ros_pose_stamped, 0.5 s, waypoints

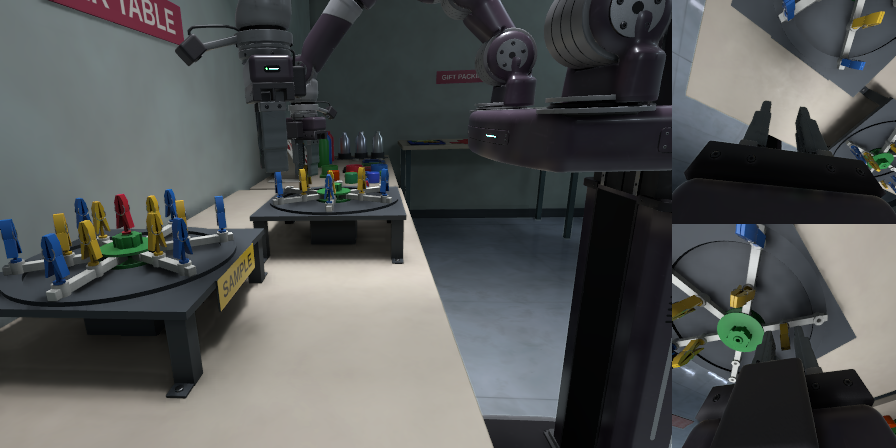R 502 -205 161, 0 0 -100, 87 -49 0, 29. L 474 233 234, -1 0 -100, 37 -93 0, 36. Base. Camera 347 750 291, 9 -96 -27, -100 -8 -3
right_pose: {position: {x: 0.5016, y: -0.2047, z: 0.1609}, orientation: {x: 0.863, y: 0.505, z: 0.000, w: 0.001}}
right_gripper: {position: 0.0291}
left_pose: {position: {x: 0.4735, y: 0.2334, z: 0.2340}, orientation: {x: 0.982, y: 0.190, z: -0.004, w: 0.000}}
left_gripper: {position: 0.0364}
base: {forward: 0.0000, left: 0.0000, turn_left: 0.000}

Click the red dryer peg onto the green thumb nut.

right_pose: {position: {x: 0.5008, y: -0.2054, z: 0.1746}, orientation: {x: 0.863, y: 0.505, z: 0.001, w: -0.001}}
right_gripper: {position: 0.0337}
left_pose: {position: {x: 0.4736, y: 0.2334, z: 0.2336}, orientation: {x: 0.982, y: 0.190, z: -0.004, w: 0.000}}
base: {forward: 0.0001, left: 0.0001, turn_left: 0.000}
